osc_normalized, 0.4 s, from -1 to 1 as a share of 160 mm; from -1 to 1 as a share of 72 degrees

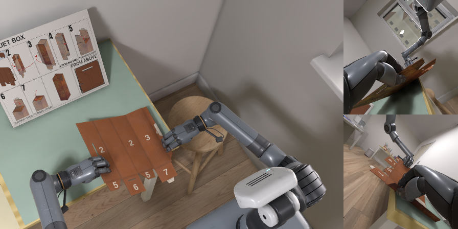R 467 -102 23, 6 57 -82, -2 82 57, 0, tips 18 44 121, 24 56 124, 6 57 124, -13 57 123. L 477 166 90, -2 -76 -65, 3 65 -76, 0, tips 17 -39 123, 24 -53 124, 6 -53 124, -13 -52 121. Base. Camera 35 371 1482, 33 -33 -88, -50 -85 13

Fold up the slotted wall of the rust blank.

[0.000, 0.000, 0.005, -0.007, 0.001, 0.007, 1.00, 0.000, 0.000, 0.000, 0.000, 0.000, 0.000, 0.000, 0.000, 0.000, 0.000, 0.000, 0.000, 0.000, -0.006, 0.004, 0.013, 0.005, -0.001, 0.99, 0.000, 0.000, 0.000, 0.000, 0.009, 0.002, 0.000, 0.006, 0.005, 0.000, 0.008, 0.001, 0.000, 0.000, 0.000]
